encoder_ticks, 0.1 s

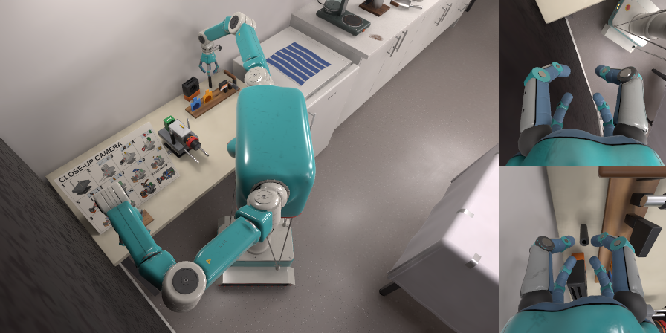R joints 67 97 -118 65 134 -52 -128, 288 -742 912, 0 1 -100, 0 100 1, 36, tips 0 -25 123, 25 0 123, 0 25 123, -24 0 123. L joints 86 73 -68 105 -77 95 -55, 441 302 1131, 0 0 -100, -29 -96 0, 53, tips 0 33 123, 33 0 123, 0 -33 123, -33 0 123. Torso joints 511. Base. Camera 126 678 2064, -4 -56 -83, -100 1 4
2811,3150,708,2783,3567,1454,592,36,0,-25,123,25,0,123,0,25,123,-24,0,123,3026,2875,1274,3244,1177,3130,1420,53,0,33,123,33,0,123,0,-33,123,-33,0,123,511,0,0,2048

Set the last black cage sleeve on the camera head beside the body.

2805,3145,706,2787,3565,1465,601,36,0,-25,123,25,0,123,0,25,123,-25,0,124,3026,2875,1274,3244,1177,3130,1419,53,0,33,123,32,0,123,0,-33,123,-33,0,123,511,0,0,2048
